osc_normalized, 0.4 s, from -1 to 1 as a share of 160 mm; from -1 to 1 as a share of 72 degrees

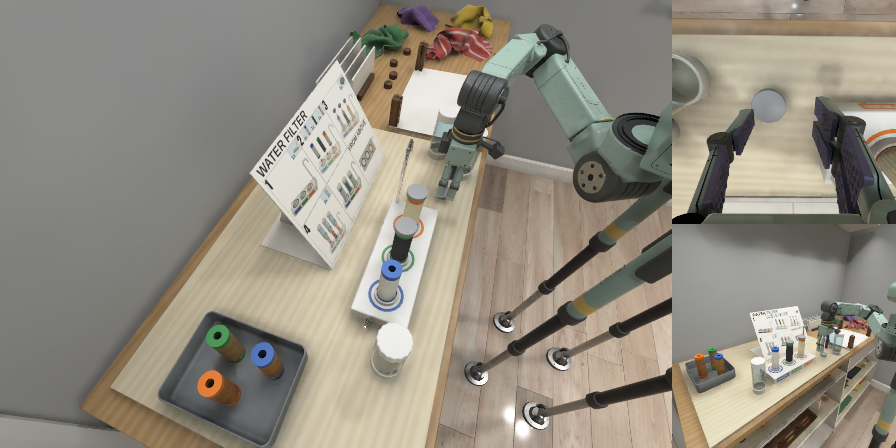R 513 143 85, 0 0 -100, -32 95 1, 60. Base. Camera 361 744 685, 39 -44 -81, -77 -64 -2

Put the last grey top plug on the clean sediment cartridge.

[0.039, -0.069, -0.067, 0.000, 0.000, 0.000, 0.00, 0.000, 0.000, 0.000]
